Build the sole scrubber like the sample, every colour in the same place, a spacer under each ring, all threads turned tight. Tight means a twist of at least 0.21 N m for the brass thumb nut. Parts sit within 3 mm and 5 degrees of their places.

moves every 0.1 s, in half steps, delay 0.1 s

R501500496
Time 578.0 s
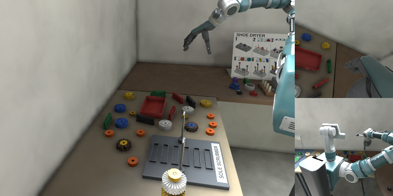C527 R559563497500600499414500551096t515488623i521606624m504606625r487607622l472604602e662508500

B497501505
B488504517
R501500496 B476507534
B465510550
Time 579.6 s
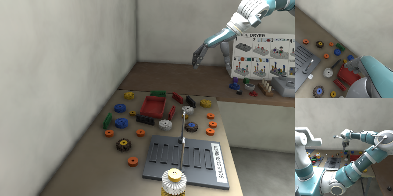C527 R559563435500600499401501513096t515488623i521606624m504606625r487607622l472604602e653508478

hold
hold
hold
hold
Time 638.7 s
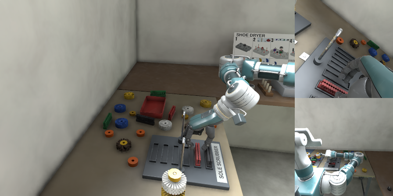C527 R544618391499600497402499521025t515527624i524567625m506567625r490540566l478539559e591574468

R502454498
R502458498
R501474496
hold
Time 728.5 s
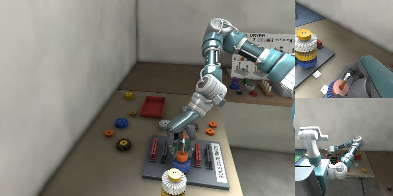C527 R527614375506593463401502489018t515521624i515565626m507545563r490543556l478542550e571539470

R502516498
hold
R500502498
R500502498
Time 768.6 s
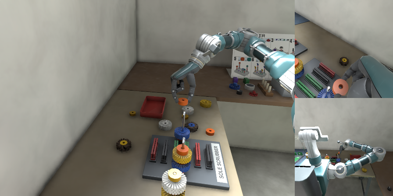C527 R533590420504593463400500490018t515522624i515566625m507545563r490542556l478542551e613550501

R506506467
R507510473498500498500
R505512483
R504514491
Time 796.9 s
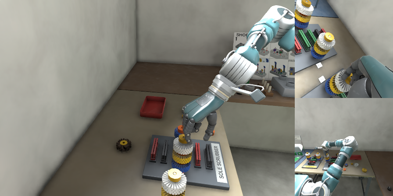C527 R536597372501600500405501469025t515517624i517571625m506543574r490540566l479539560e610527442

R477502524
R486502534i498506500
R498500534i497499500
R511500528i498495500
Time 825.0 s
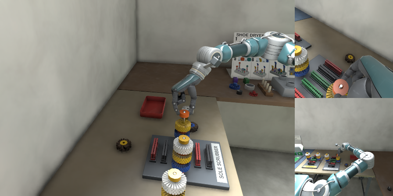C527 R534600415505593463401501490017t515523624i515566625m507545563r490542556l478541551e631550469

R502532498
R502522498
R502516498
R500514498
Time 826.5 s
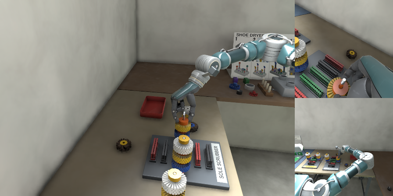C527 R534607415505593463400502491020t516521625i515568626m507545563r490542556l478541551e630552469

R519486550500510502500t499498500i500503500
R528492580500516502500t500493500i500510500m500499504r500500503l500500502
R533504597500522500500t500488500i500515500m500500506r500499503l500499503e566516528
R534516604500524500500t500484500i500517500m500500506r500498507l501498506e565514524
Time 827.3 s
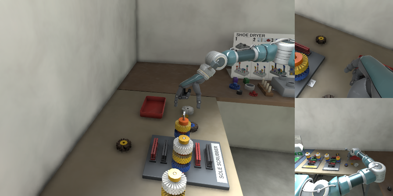C527 R545611453493593463402501520055t515498625i515594626m507543573r490540564l478540558e654560478

R533534599502524500500m500500501r500500502
R533534599502524500500l501500501
R532532595500522502500
R526528580500518502500
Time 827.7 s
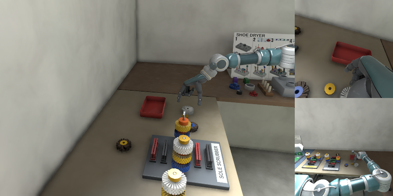C527 R551617472488593465406501535056t515498625i515595626m507543574r490540566l479539559e661564479

R520520558500512500500
R511512530
R504504509
R500500498502500500500
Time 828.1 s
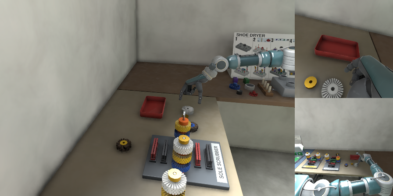C527 R554621483485593465409501542056t515498625i515595626m507543574r490540566l479539559e665566480

hold
hold
R498512487t500501500i500499500
R494526479t500504500i500496500
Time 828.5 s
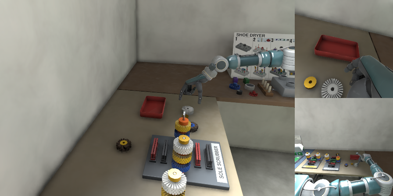C527 R553622482485593466409500542055t515498625i515594626m507543574r490540566l479539559e665566480

R494538479
R495540485t500503500i500497500e486498498
R498536489t500503500i500497500e490496498
R499528494500500502500t500503500i500496500
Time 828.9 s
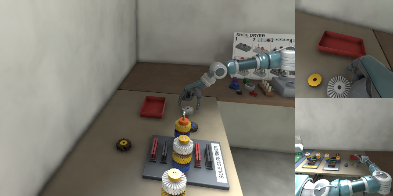C527 R552629479485593466409501542049t515502625i515590626m507543574r490540566l479539559e663566480

R503518496t500503500
R502512498t500503500i500496500
Rt500503500
Rt500503500i500496500
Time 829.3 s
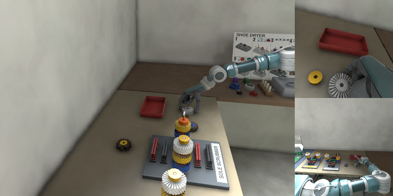C527 R552633479484593466409500541042t515506625i515585626m507543574r490540566l479539559e662566480

Rt500503500i500496500
Rt500503500i500496500
Rt500503500i500496500
Rt500503500i500495500
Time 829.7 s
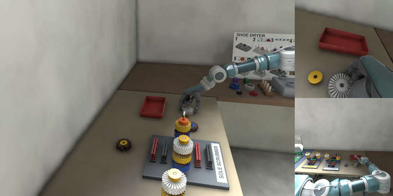C527 R552633479484593466409500542037t515509625i515581626m507543574r490540566l479539559e662566480

Rt500503500i500495500
Rt500501500i500498500
R502496498t500506499i500494499m500500499r500500499l500500499
R503474496500498500500t501512499i501489498m500500497r500500497l500500497
R499450492500496500500t501513499i501488498
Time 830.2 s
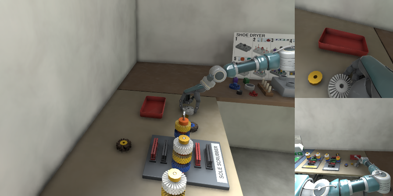C527 R552631479485593466409500541034t515511624i515578625m507543573r490540565l479539558e662566480

R494428479500488500500t500515499i501486498m500500497r500500497l501501497
R487418461500482500500m500500497r500500497
R480422440500478500500m500500497l501501498
R475434424500476500500m500500497r500500497l500500498
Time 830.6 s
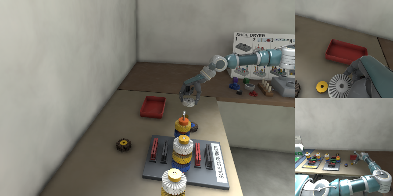C527 R549615471489593464405500531034t515511625i515577625m507543569r490540561l479540555e661564479

R472444416500476500500
R471450412500478500500m500500497r500501497l500500498
R470454409500478500500
R470454409500478500500m500500497r500501498l500501498
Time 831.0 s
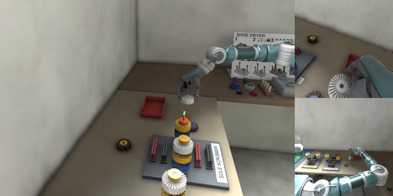C527 R543604453495593463401500514034t515511625i515577625m507543565r490541558l479540552e652560478

R470456409500478500500e450472485
R470456409500478500500e447466480
R471458412500478500500m500501499r500501499
R472460416500478500500
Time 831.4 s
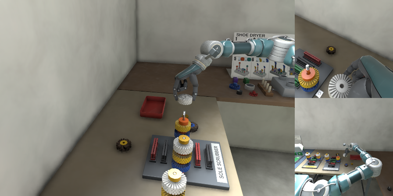C527 R537595435501593463400501498034t515511625i515577625m507544563r490542557l478541551e641553474

R478466431500484502500
R485476449500492502500
R493486470
hold
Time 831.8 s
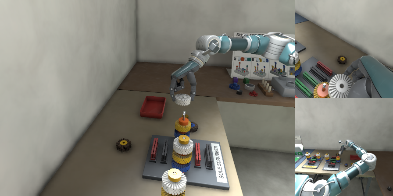C527 R533589424504593463400500490034t515511625i515577625m507544563r490542556l478541551e634551471

hold
hold
hold
R504502478
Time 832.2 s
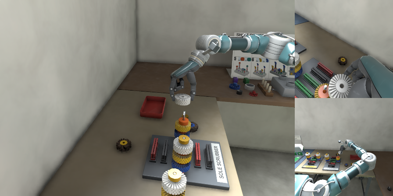C527 R533589424503593463400500490034t515511625i515577625m507544563r490542556l478541551e634551471

R505504460
R506506454500498498500e489488492
R507508463
R504510476500500500500
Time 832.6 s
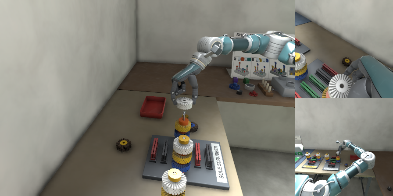C527 R533590417504593463401501490034t515511625i515577625m507544563r490542556l478541551e632549470

R502514486
R501514494
R503512496
R502516498
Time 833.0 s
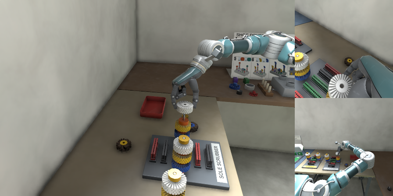C527 R534592414504593463401500490034t515511625i515577625m507544563r490542556l478541551e632549469

R502520498
R502528498
R502532498
R502530498
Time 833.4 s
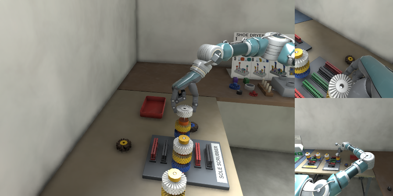C527 R534597414504593463401501490034t515511625i515577625m507544563r490542556l478541551e632551470

R502524498
R502520498
R500516498
hold
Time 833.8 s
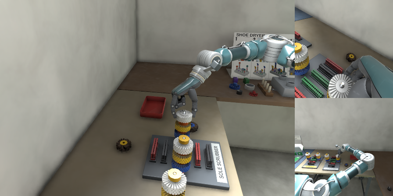C527 R534602414504593463401500490034t515511625i515577625m507544563r490542556l478541551e631553470

hold
R502500498
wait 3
Rt500507499i501493499
R502500498500502500500t500501500i500499500
Rt500499500i500501500
R502496498t500499500i500502500
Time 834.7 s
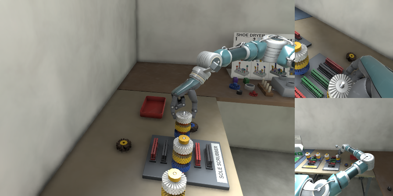C527 R534603414504593462400501491036t515510624i515579625m507544563r490542556l478541551e631553470

R501478508502500500500t500498500i500502500e500488498
R502462523504498501500t500497500i500502500e510484502
R510470548510498502500t500495500i500507500m500499504r500500503l500500502
R515494574516500501500t500498500m500500506r500499504l500499503
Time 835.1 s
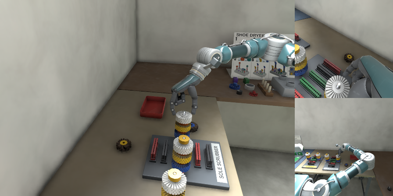C527 R534598418504593464401500490040t515508625i515581625m507544563r490542556l478541551e634551471

R519518585520500502500m500500507r500497505l501498506
R521536585520500502500m500500506r500499506
R524548582520500502500t500501500m500500505l500500503e534514514
R524552580520500504500r500501503l500500502
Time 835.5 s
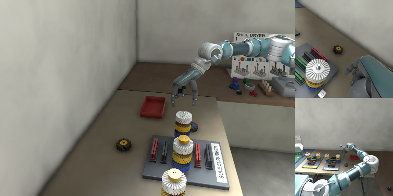C527 R538602437503597477400501490044t515506624i515587625m507544572r490540563l479539557e641555474

R523552577520500504500r500500502l500500502
R522554579520500502500
R523552577520500502500
R523548573520502502500
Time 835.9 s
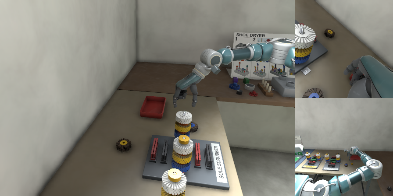C527 R542614455501600491401500490043t515507624i515587625m507544574r490540566l478539559e647559477

R518540560514502502500
R513530543508500501500e511506504
R508516522e506498501
R503504507502500500500
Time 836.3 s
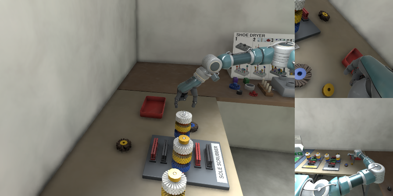C527 R545621466500600499400500490043t515507624i515587625m507544574r490540566l478539559e650561478

R502500498
hold
R503502496t500502500i500497500
R502514488t500504500i500495500
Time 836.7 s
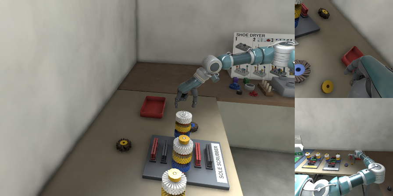C527 R546621467500600500400500490043t515507624i515587625m507544574r490540566l478539559e651561478

R504526478i500495500
R504536476t500504500i500495500
R503540482t500504500i500495500
R502536488i500495500
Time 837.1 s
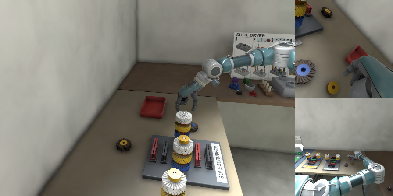C527 R546627464500600500400500490036t515511624i515580625m507544574r490540566l478539559e650562478

R503530494t500503500i500495500
R501518496t500504500i500495500
R502512498t500504500i500495500
R500504498t500504500i500495500
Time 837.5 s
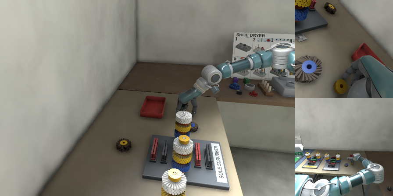C527 R546633463500600500400500490028t515516624i515574625m507544574r490540566l478539559e649563478

Rt500504500i500495500
Rt500505500i500495500
Rt500505500i500495500
Rt500505500i500495500
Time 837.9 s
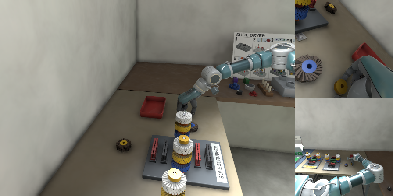C527 R546633463500600500400500490020t515521625i515568625m507544574r490540566l478539559e649563478

Rt500505500i500494500
Rt500502500i500499500
Rt500505499i501495499
Rt501510498i502490497m500500497r500500497l500500498
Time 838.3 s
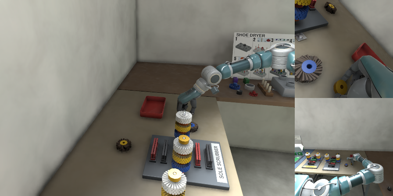C527 R546633463500600500400500490016t515524625i515566626m507544574r490540566l478539559e649563478

Rt501513497i502486496l501500497
R501498494500498500500i502487496m500500497r500500497
R497482481500490500500t501514497i502486496m500500497r500500497l501501498
R492464466500478500500m500500497l500500498
R488450453500470500500m500500497r500500497l500500498
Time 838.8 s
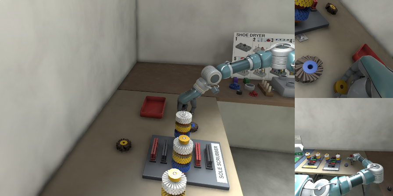C527 R546632462500600500401500488014t515525625i515564625m507544570r490540562l479540556e649563477

R487442447500466500500
R487440447500466500500m500500497r500500497l500501498e475480491
R485440447500464500500e472476489
R485440447500464500500m500500497r499501498l500501498
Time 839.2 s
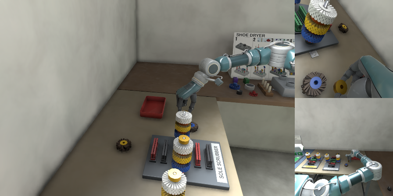C527 R543620452500600500406500465014t515524625i515564625m507544567r491540559l479540554e645560476

R487440447500464500500
R487440449500466500500
R487440447500466500500m500501499r500501499l500501499
R487442447500464500500
